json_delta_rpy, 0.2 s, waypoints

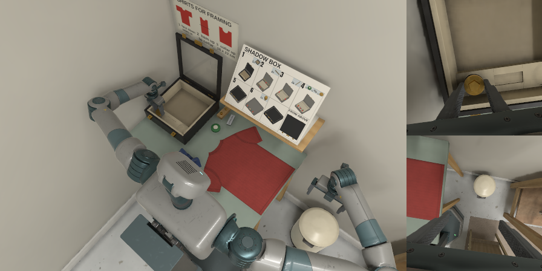R 480 -375 279, 0 0 -100, 1 -100 0, 128. L 469 678 67, 0 0 -100, -1 -100 0, 50. Base. Camera -76 -301 1565, 33 37 -87, 63 -77 -9

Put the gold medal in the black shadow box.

{"left": {"position": {"x": 0.0, "y": 0.3, "z": -3.3}, "grip": 0.31}, "base": {"forward": -0.1, "left": 0.0, "turn_left": 0.0}}
